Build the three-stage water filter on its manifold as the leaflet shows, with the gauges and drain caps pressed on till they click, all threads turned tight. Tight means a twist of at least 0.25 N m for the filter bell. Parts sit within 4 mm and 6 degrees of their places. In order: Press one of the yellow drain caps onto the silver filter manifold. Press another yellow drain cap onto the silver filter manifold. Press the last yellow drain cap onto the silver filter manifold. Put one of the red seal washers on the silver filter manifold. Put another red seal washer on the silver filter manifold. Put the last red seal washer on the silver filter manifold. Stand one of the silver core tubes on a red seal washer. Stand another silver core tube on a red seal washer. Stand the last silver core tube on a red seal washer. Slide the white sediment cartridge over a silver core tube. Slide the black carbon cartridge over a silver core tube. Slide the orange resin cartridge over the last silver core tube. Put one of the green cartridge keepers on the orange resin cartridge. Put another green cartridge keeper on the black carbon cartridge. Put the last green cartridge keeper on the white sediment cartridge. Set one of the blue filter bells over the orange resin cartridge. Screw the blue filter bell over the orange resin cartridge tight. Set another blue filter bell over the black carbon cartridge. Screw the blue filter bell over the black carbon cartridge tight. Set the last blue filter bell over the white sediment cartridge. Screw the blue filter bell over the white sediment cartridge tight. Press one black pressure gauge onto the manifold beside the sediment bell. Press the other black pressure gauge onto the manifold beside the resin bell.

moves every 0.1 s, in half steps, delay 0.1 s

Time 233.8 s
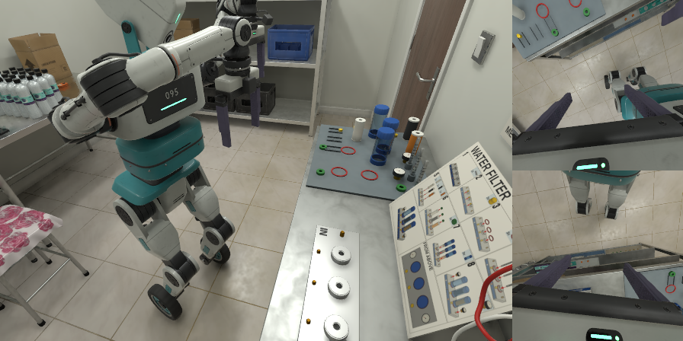C536 R488595422500600500556500583128e439540367 L494581496500600500444500417128e473529567

hold
R500494500 L500494500
R500480500e500482500 L500480500e500482500
R500464500e500464500 L500464500e500464500
R500456500e500456500 L500456500e500456500
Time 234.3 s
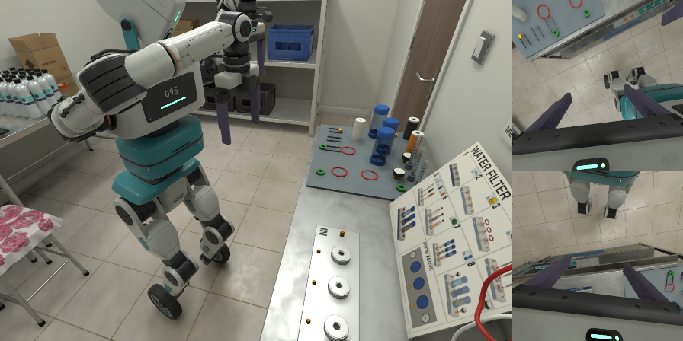C536 R488590422500600500556500583128e438536367 L494576496500600500444500417128e473525566

R500456500e499456502 L500456500e500458500
R500460500e500460500 L500460500e500460500
R500474500e501470498 L500474500e501468502
hold
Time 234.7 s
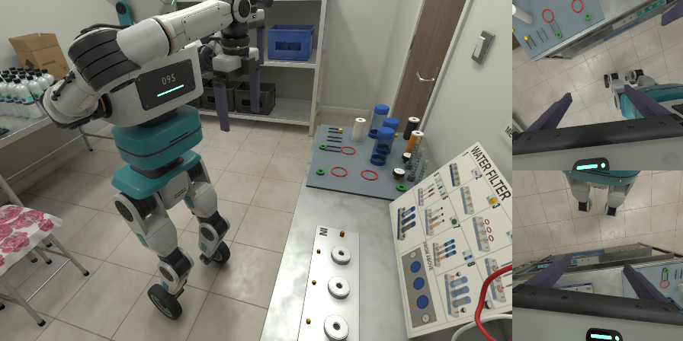C536 R488582422500600500556500583128e438529367 L494568496500600500444500417128e473518566

hold
hold
hold
hold
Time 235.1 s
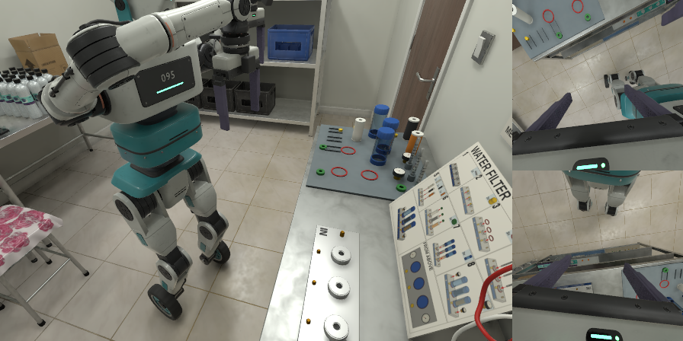C536 R488582422500600500556500583128e439527367 L494568496500600500444500417128e473516567

B500500501
B500500506
B500500514
B500500523
L499500502 B499500532
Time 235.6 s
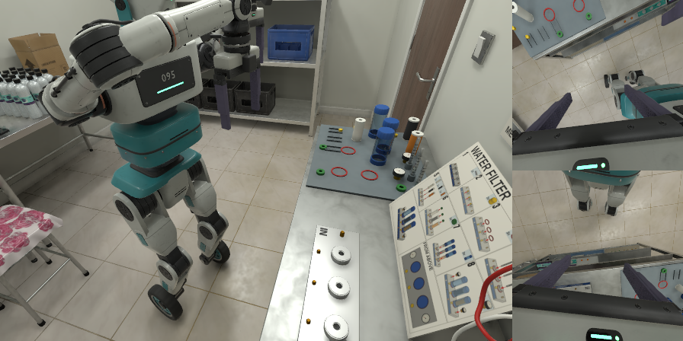C536 R489582424500600500554500584128e440527368 L493568498500600500446500416128e471516568

B499500540
R499500502 B499500547
B500500553
R501500502 L499500502 B500500559
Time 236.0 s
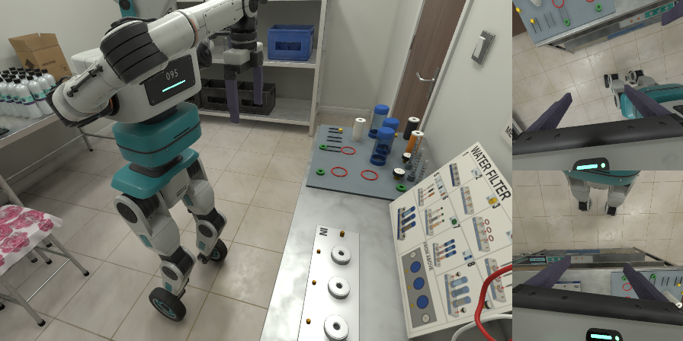C536 R494582436500600500542500591128e455527375 L487568510500600500458500409128e453516577

B499500565
B499500570
B499500574
B499500577
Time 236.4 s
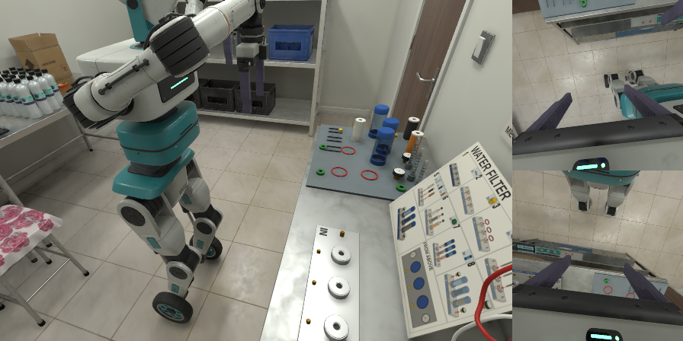C536 R498582455500600500522500597128e473527388 L476568526500600500478500403128e428517585

B499500579
B499500581
B499500582
B499500581
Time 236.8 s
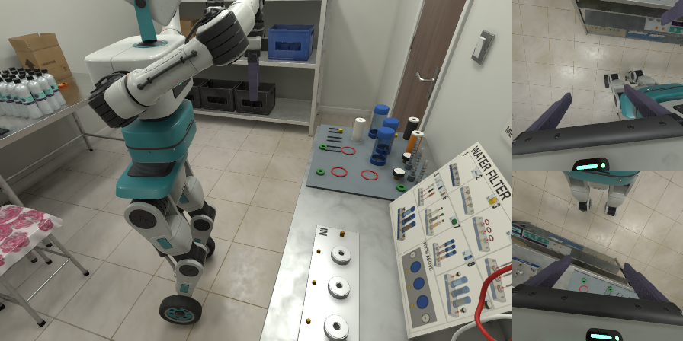C536 R497582475500600500501500600128e486527402 L461568540500600500499500400128e405517587

B499500580
B499500578
B499500574
B499500570
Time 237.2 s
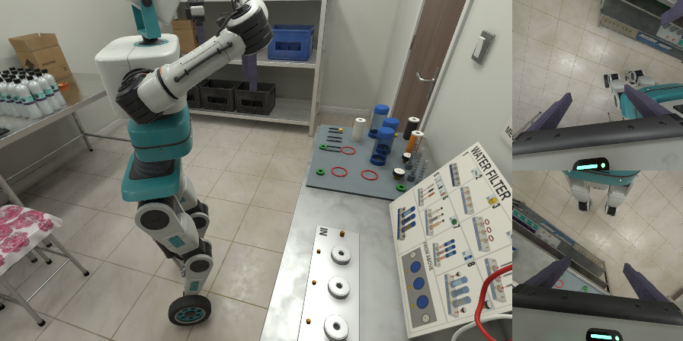C536 R492582497500600500477500597128e498527424 L441568551500600500523500403128e375517584

B499500566
B499500561
B499500554
B500500548
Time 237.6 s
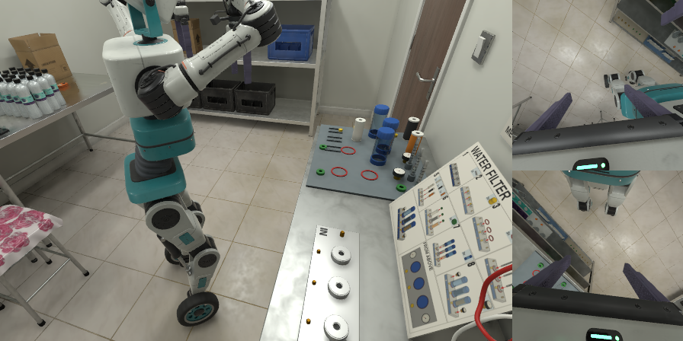C536 R483582514500600500457500590128e505527443 L422568557500600500543500410128e351517575

B500499541
L502500501 B499499533
R501500498 B499500524
R501500498 B500501516
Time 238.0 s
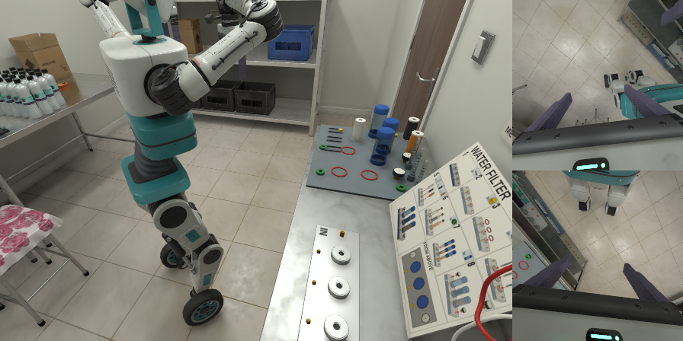C536 R476582524500600500446500584128e506527456 L411568558500600500554500416128e338517567

R502500499 L502500501 B500500508
B504500499
B513500489
B525500481
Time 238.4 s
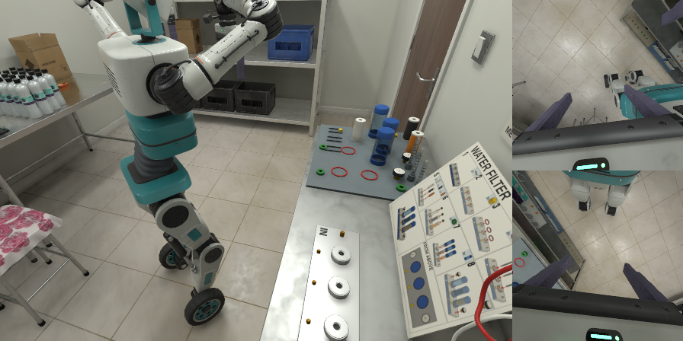C536 R475582526500600500444500583128e507527459 L408568558500600500556500417128e335516566

B537499473
L506502502 B547498466
B554498460
B559498456
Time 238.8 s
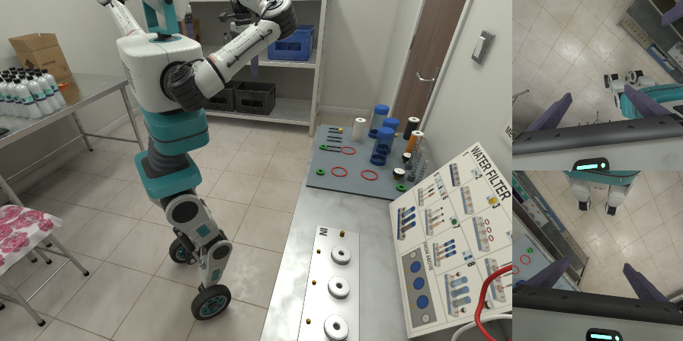C536 R495582528500600500452500588128e524527458 L432568567500600500548500412128e365516584

L502500501 B563497454
B564497453
B563497453
B559498455
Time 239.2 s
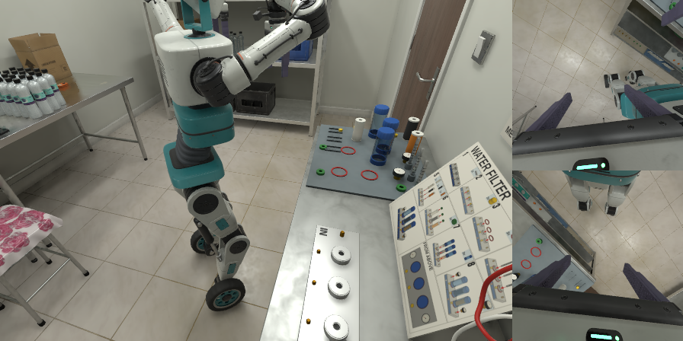C536 R524582529500600500463500593128e541527456 L466568575500600500537500407128e396516598

B553498460
B546498466
B537499473
B526500480
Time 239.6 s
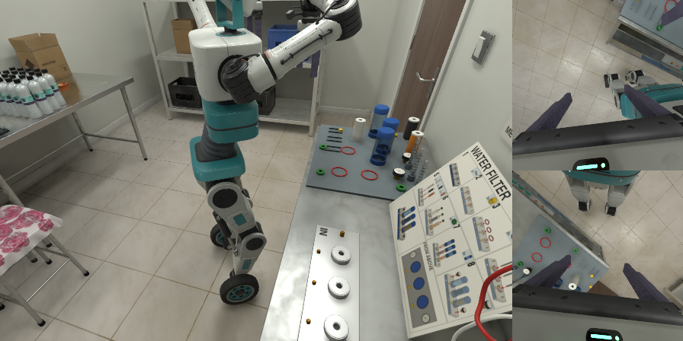C536 R554582525500600500476500597128e562527451 L503568579500600500524500403128e439516611

B514500489
L494498500
hold
hold
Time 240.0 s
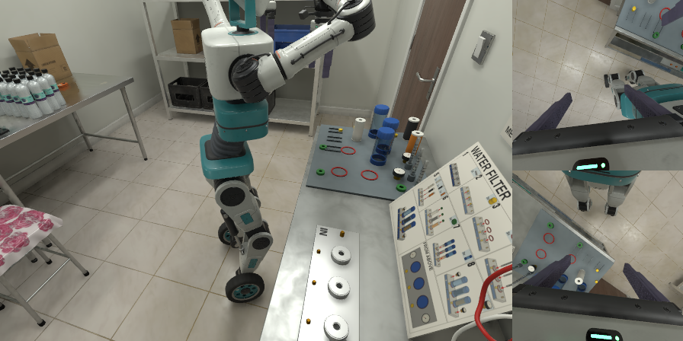C536 R560582524500600500479500598128e565527450 L510568579500600500521500402128e445516613

hold
L502502501
hold
hold
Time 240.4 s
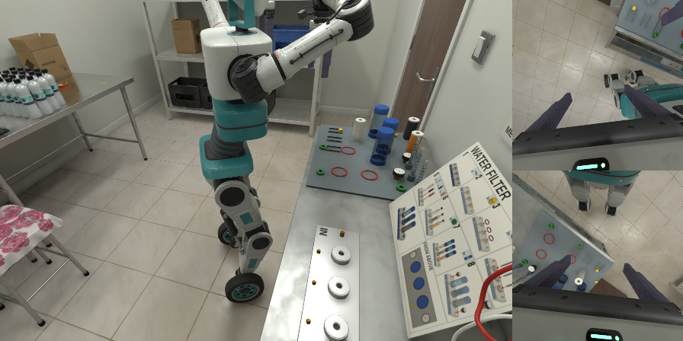C536 R560582524500600500479500598128e565527450 L510568579500600500521500402128e445516613

R519512506501498498500
R540528512502496494460
R563544521503492490460
R580554526504486487460
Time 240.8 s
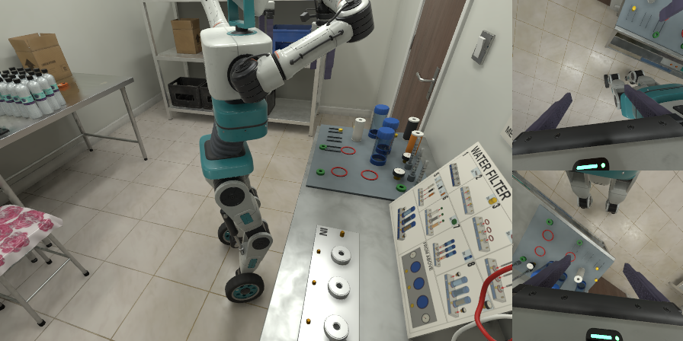C536 R564585525502600500477500597128e565529450 L510568579500600500521500402128e445516613

R587558530505484483460
R589560531506484481460
R591560531508482479460
R591560531508480479471
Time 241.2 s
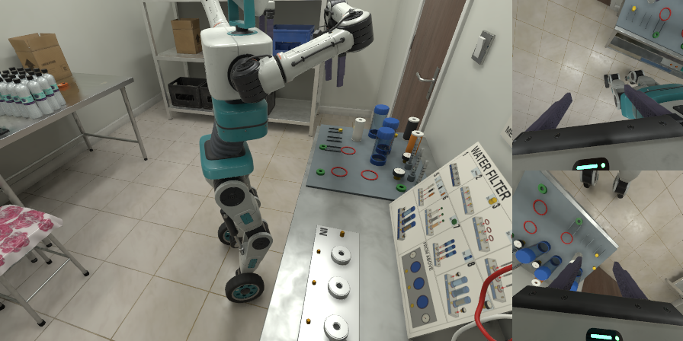C536 R582597531513599504466500594065e568536454 L510568579500600500521500402128e445516613

R587562530510482480500
R585566530510484480500
R579572528509484484500
R574578526508486486500
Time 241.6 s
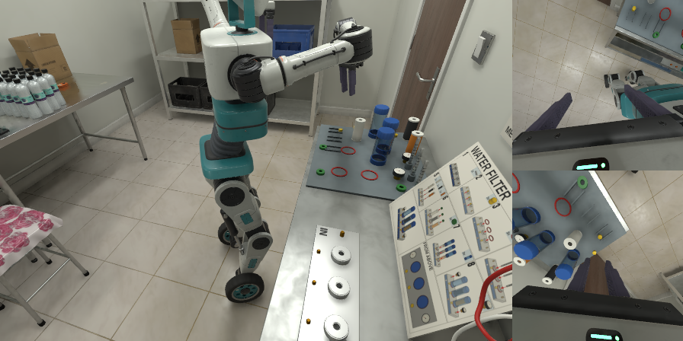C536 R601611538525596513454500589036e570545455 L510568579500600500521500402128e445516613

R564584523508490488500
R553590520507492490500
R538588513504494493500
R522582509
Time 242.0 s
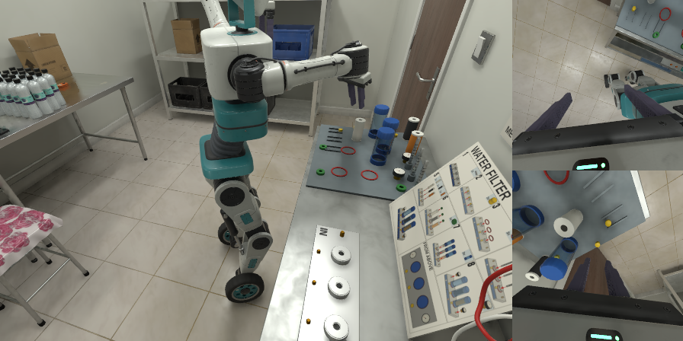C536 R615630543531593520446500584036e571557458 L510568579500600500521500402128e445516613

R511562505
R504542501
R502520501
hold
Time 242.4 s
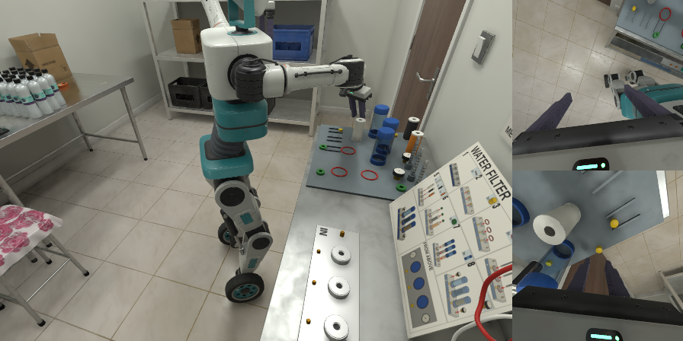C536 R618644544532592521445500584036e570566461 L510568579500600500521500402128e445516613

hold
hold
R498514499
R498528499
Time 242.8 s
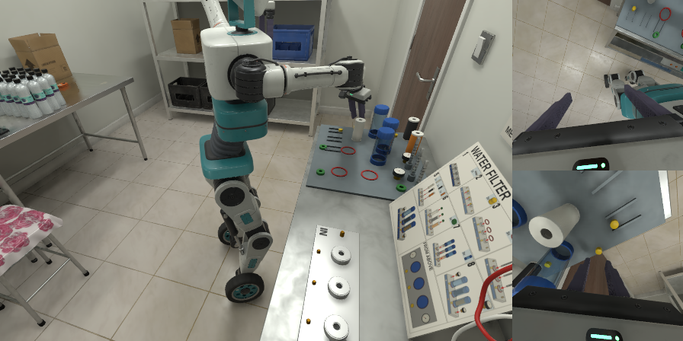C536 R618645544533592521445500584036e570566461 L510568579500600500521500402128e445516613

R500538500
R500540500
R498534499
R500522500
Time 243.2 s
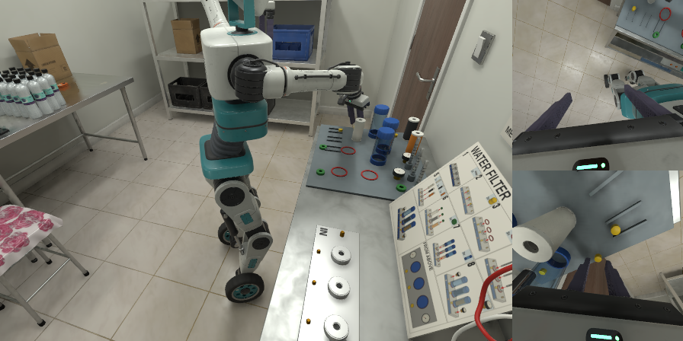C536 R618654544532592521445500584036e569571463 L510568579500600500521500402128e445516613

R500510500
hold
R500500500
R500500500500500500464
hold
R500500500
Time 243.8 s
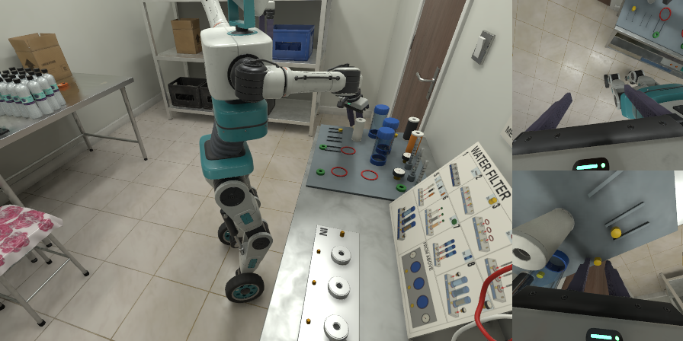C536 R618655544532592521445500584036e569572463 L510568579500600500521500402128e445516613

hold
hold
hold
R500496500
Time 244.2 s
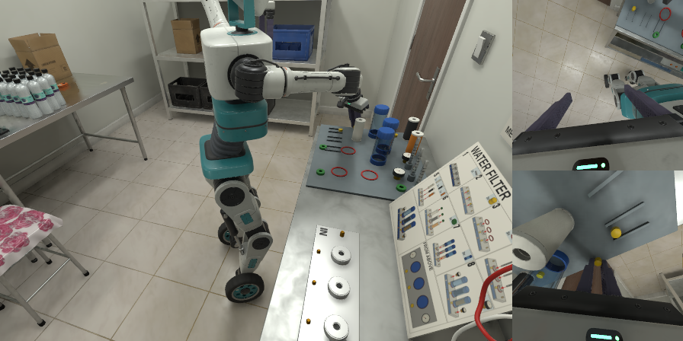C536 R618655544532592521445500584017e569572463 L510568579500600500521500402128e445516613

R500480500
R501458498
R501432496
R500412494
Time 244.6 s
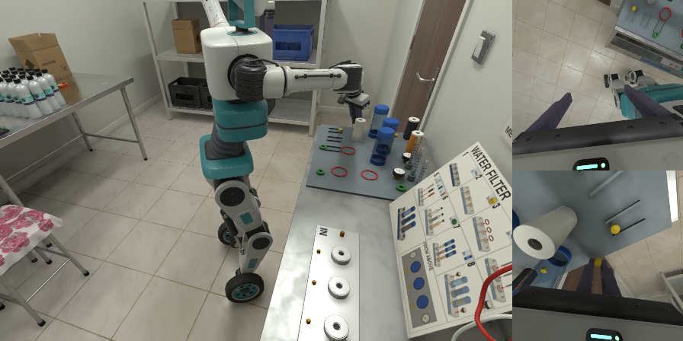C536 R618649544533592521445500584017e570569462 L510568579500600500521500402128e445516613

R498398487
R496396478
R493400467500504500500e504434459
R493406452500510500500
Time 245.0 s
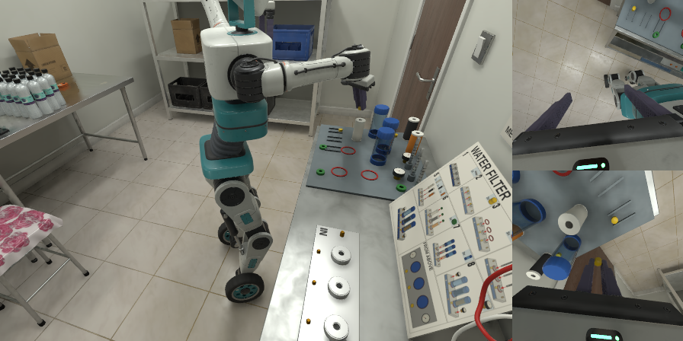C536 R617626540533592521446500584017e572557456 L510568579500600500521500402128e445516613

R492422431499518502500
R488442413499526502500
R484468401499532502500
R482490394499536502500
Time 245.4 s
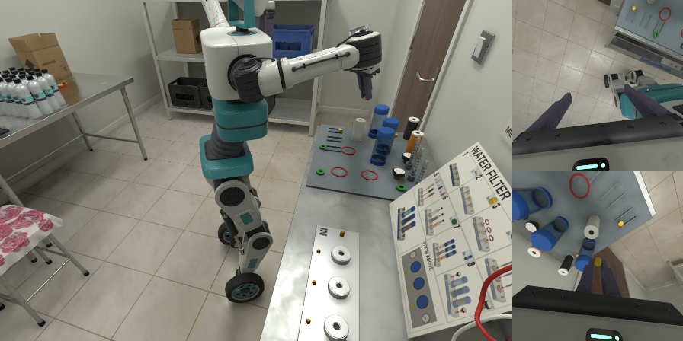C536 R615611524536592516459500591017e572545443 L510568579500600500521500402128e445516613

R482506392499538502500
R482510394498538501500
R478512398498538501500
R479512402499538502500
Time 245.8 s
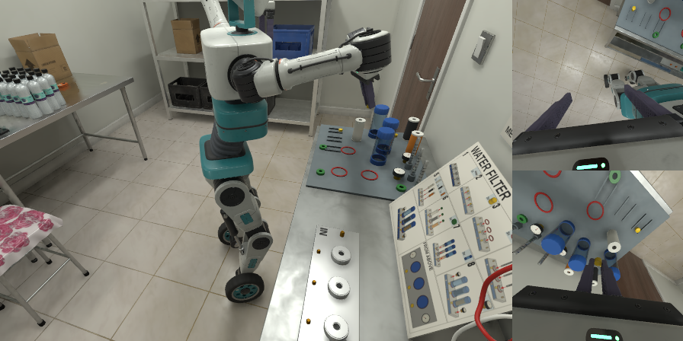C536 R611611501539592506486500599017e570542426 L510568579500600500521500402128e445516613

R479512404499538502500
R478512406499538502500
R477512410498538501500e481498451
R476510412498538501500e479496452
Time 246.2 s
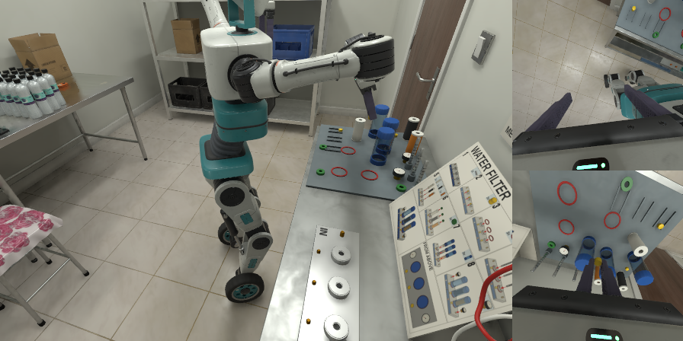C536 R606614478539592494518499598017e566542409 L510568579500600500521500402128e445516613

R476508413499538502500e477500451
R475510415499538502500
R475510417498538501500
R474508419498538499500
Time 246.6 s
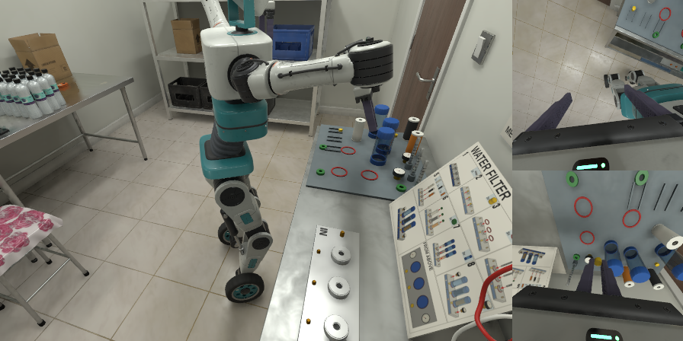C536 R601615461535592484542499591017e562542401 L510568579500600500521500402128e445516613

R472508419500538500500
R472508419499538502500
R471508422499538502500
R470508424498538501500
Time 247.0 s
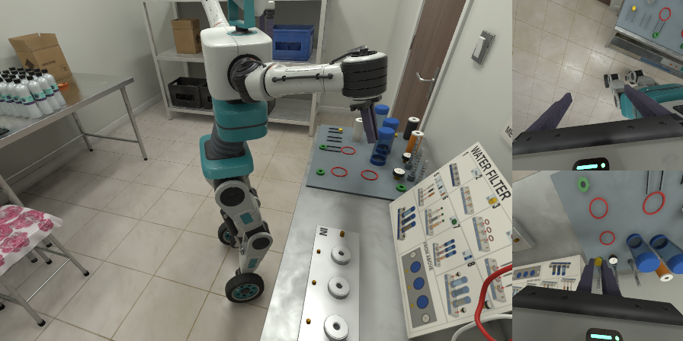C536 R595617444529592475566499575017e555545390 L510568579500600500521500402128e445516613

R469508424498538501500e464506460
R469508424500538500500
R469508424500538500500
R469508424498538501500
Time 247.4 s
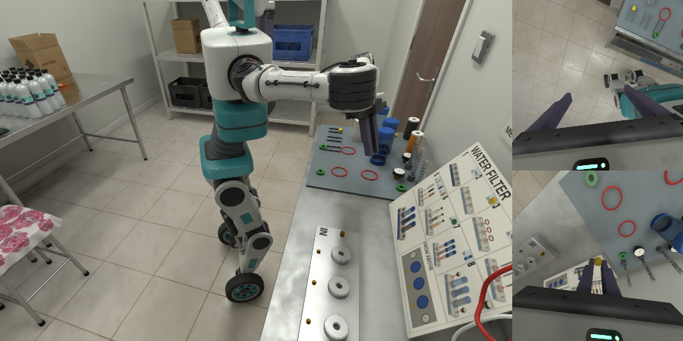C536 R588619427521592468585499553017e547548381 L510568579500600500521500402128e445516613

R468508426498536501500
R465506427500536500500
R464506426500538500500
R464508426498538499500
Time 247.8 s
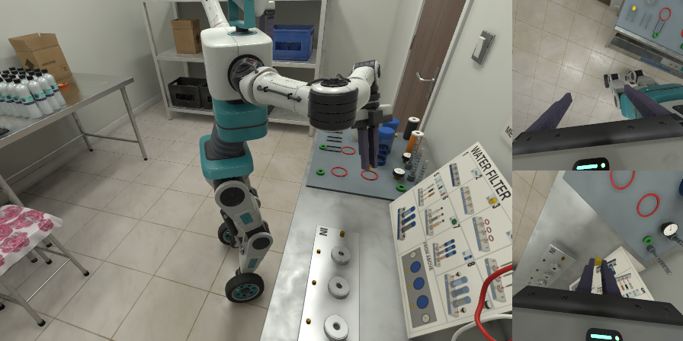C536 R581620410511592463596500527017e536553372 L510568579500600500521500402128e445516613

R464510426498538501500
R463508428499538502500
R463508428500536500500
R461508428498536499500
